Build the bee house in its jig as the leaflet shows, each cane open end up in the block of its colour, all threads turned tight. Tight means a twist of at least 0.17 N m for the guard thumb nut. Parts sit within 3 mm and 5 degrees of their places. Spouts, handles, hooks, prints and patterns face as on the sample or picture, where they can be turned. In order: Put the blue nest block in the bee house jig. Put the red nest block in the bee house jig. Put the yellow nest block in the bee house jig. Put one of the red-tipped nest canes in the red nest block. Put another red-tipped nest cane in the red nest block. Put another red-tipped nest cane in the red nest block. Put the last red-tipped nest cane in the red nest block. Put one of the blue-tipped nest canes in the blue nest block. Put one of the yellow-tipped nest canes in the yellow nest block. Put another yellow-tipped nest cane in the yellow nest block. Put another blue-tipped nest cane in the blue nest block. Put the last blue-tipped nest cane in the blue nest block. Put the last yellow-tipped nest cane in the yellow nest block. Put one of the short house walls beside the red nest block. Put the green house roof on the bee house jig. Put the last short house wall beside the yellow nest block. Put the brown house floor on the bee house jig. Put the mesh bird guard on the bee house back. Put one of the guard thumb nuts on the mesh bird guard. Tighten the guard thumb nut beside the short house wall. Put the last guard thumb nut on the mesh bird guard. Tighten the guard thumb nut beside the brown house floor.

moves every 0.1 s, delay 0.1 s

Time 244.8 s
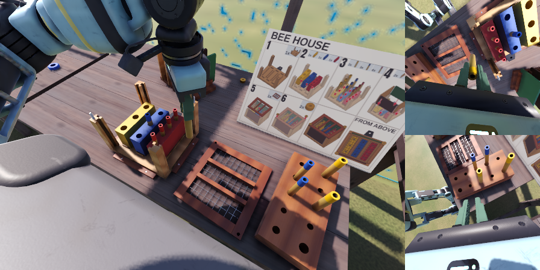C552 R580575257457582538572506569014e628537164 L488571319500600498464502593017e414535327 E529551

R529478499489510491500 L467494535500489500500
R529480498489510492500 L464501537500489501500
R529478498489510492500 L463504537500488501500
R529479498488510492500 L465509536500486500500
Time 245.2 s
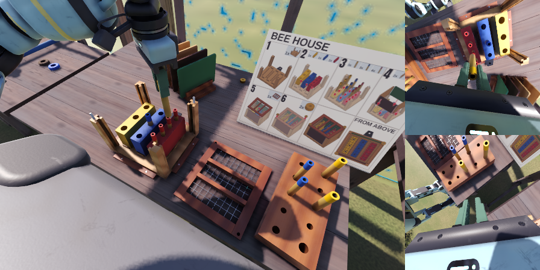C552 R593566257473592528583507556014e629532168 L473569335500600498448501585017e401536322 E529552

R529478498488510491500 L466512534500485500500
R529478498489510491500 L469512532501486500500
R529478498489510492500 L475512526501489501500e487501492
R528479497489509492500 L482512518500494501500
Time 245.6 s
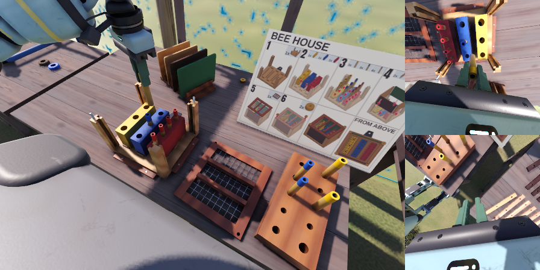C552 R608555255490599513592504539014e629524177 L457574351500600498429501571017e392539317 E529552

R524482497490508493500e497483514 L491512509500498500500
R518486498493506494500 L498512503
R509492499496503497500 L500507500
R503498500 L500503499
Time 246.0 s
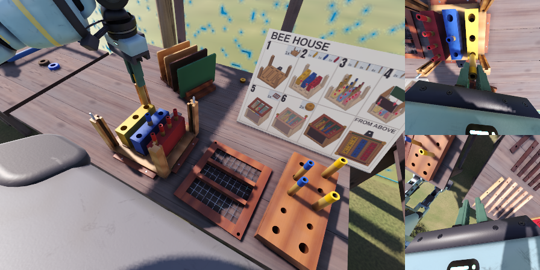C552 R616548254499600502596500530014e628519181 L454578354500600498427501568017e390539316 E529552

hold
hold
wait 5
L500499500
L500499499
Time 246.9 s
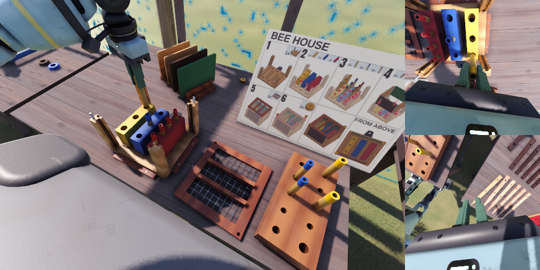C552 R617548254500600500596500529014e628519182 L454579354500600498427501568017e390540316 E529552

hold
hold
hold
L499502500501500500500
L499503499
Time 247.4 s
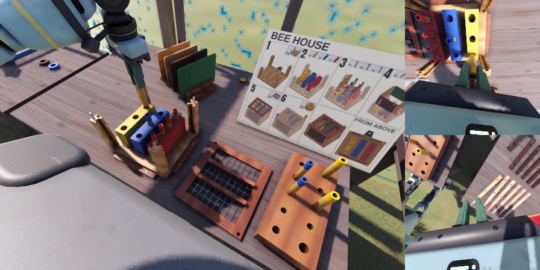C552 R617548254500600500596500529014e628519182 L454579354500600498427501568017e390540315 E529552

L499505499
L499506500
L500506500
L500507500
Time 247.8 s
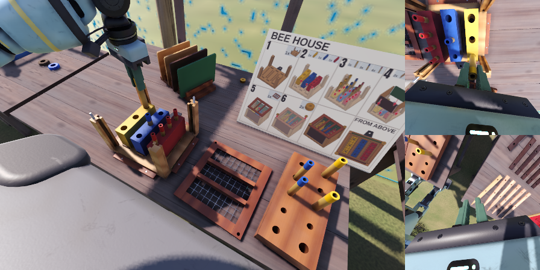C552 R617548254500600500596500529014e628519182 L453581354500600499427501568017e389540315 E529552

L500510500
L500514500
L500521500
L500526501
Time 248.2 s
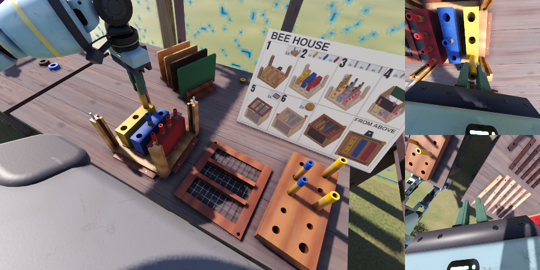C552 R617548254500600500596500529014e628519182 L453585354500600499427501568017e389542315 E529552

L500526501
L500523500
L500516500
L500508500
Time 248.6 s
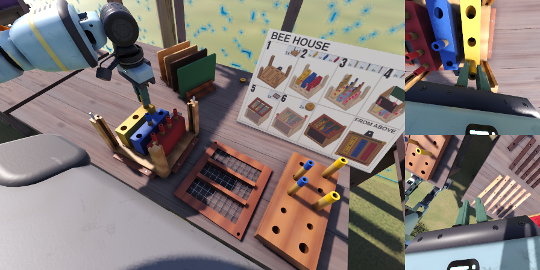C552 R617548254500600500596500529014e628519182 L453597354500600499427501568017e388545314 E529552

L500504500
L499503500
hold
hold
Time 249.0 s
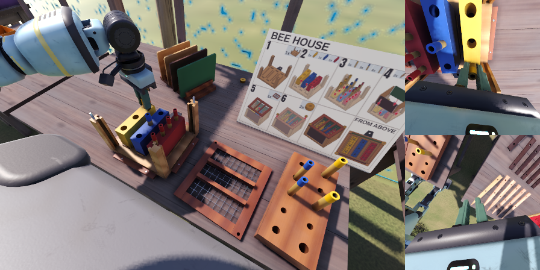C552 R617548254500600500596500529014e628519182 L453598354500600499427501569017e388546314 E529552

L500501500
L500501500500500501512
hold
hold
hold
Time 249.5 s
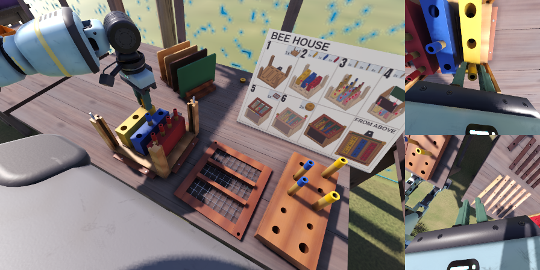C552 R617548254500600500596500529014e628519182 L453599354500600499427500568029e388546314 E529552

L500492500
L500479500e501491501
L505468497e502488502
L513461491e508488506
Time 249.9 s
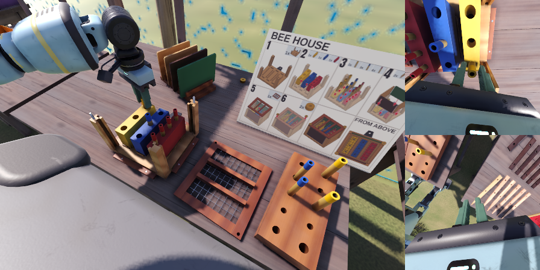C552 R617548254500600500596500529014e628519182 L453595354499600499427500569029e388544314 E529552

L525467483500501500500
L536478477500503500500
L542490473500505500500
L544498471500505500500
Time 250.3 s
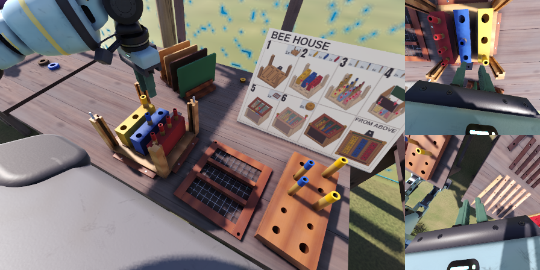C552 R617547254500600500596500529014e628519182 L466580346500600500429500571029e397540320 E529552

L544501470500505500500e532497515
L545501470500505500500
L545501471500504500500
L544502471499504500500
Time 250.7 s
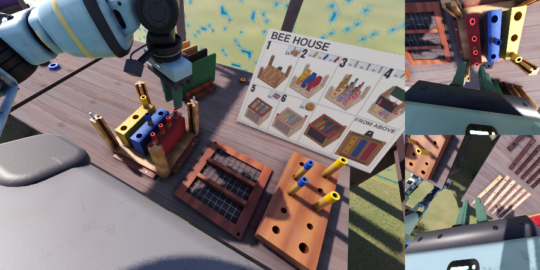C552 R617547254500600500596500529014e628519182 L483581335499600500434500575029e408539325 E529551

L544501471499504500500
L544501470500504499500e543496508
L544501470500504499500
L544501471500504500500
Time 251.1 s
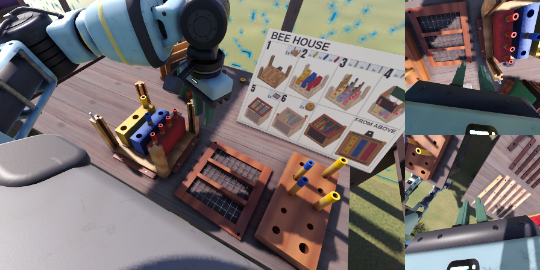C552 R617547254500600500596500529014e628519182 L502581321499600499439500579029e427539329 E529551

L544500471500505500500
L544501470500505500500
L544501470500504500500
L544501471500504499500e548495489
